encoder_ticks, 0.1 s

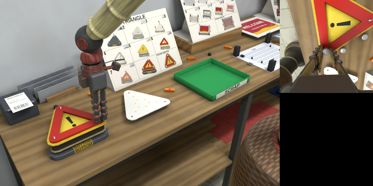R joints -31 30 27 79 0 45 -54, 584 332 99, 0 -1 -100, 100 -8 0, 24. Torso joints 228. Base. Camera -140 688 709, 67 -50 -55, -60 -80 -1
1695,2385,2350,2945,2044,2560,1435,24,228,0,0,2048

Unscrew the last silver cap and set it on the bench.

1695,2386,2350,2943,2049,2562,1102,18,228,0,0,2048
